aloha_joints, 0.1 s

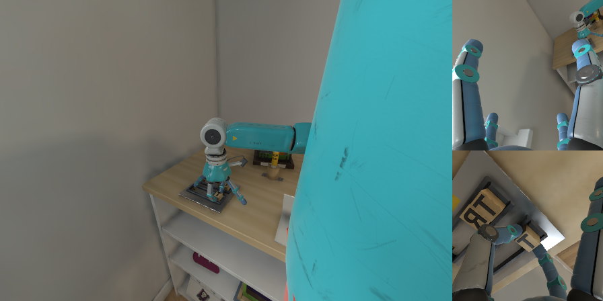R joints 6 47 -17 104 -135 93 111, 352 -408 30, 0 -1 -100, -5 100 -1, 23, tips 0 -18 123, 92 0 113, 0 18 123, -89 0 114. L joints 11 42 20 115 -64 72 -128, 410 291 410, 36 -93 -7, -92 -37 11, 126, tips 0 73 123, 73 0 123, 0 -73 123, -73 0 123. Torso joints 609. Base. Head -59 25. Camera 123 -79 376, 47 -78 -42, -86 -51 0
[0.185, 0.727, 0.352, 2.002, -1.121, 1.263, -2.227, 1.00, 0.000, 0.073, 0.123, 0.073, 0.000, 0.123, 0.000, -0.073, 0.123, -0.073, 0.000, 0.123, 0.106, 0.812, -0.300, 1.813, -2.349, 1.628, 1.931, 0.18, 0.000, -0.018, 0.123, 0.092, 0.000, 0.113, 0.000, 0.018, 0.123, -0.089, 0.000, 0.114, 0.609, 0.000, 0.000, 0.000, -1.030, 0.437]

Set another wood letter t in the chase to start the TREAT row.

[0.186, 0.727, 0.351, 2.002, -1.122, 1.263, -2.227, 1.00, 0.000, 0.073, 0.123, 0.073, 0.000, 0.123, 0.000, -0.073, 0.123, -0.073, 0.000, 0.123, 0.105, 0.814, -0.298, 1.815, -2.347, 1.630, 1.931, 0.18, 0.000, -0.019, 0.123, 0.093, 0.000, 0.112, 0.000, 0.019, 0.123, -0.088, 0.000, 0.115, 0.609, 0.000, 0.000, 0.000, -1.030, 0.437]
